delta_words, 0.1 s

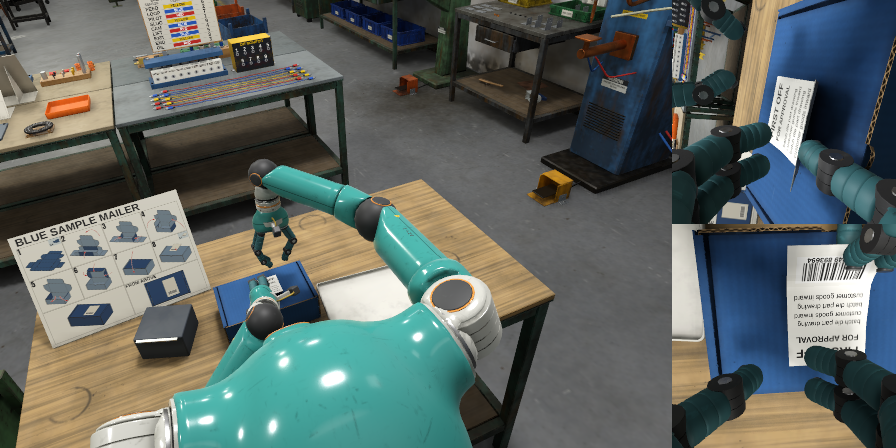R -210 767 907, -1 99 -12, -92 -6 -39, 26, tips 0 -22 146, 12 21 147, -12 21 146. L -231 793 804, -19 50 84, 34 84 -43, 17, tips 0 18 146, 12 -16 146, -12 -16 146. Base. Camera 1739, -4 59 80, 100 7 0

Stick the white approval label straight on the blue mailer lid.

R left 32 down 21 near 18 tipnear 3 open 1t500500500i500500500m500500500 L right 0 close 1t500500500i500500500m500501500 B500500500
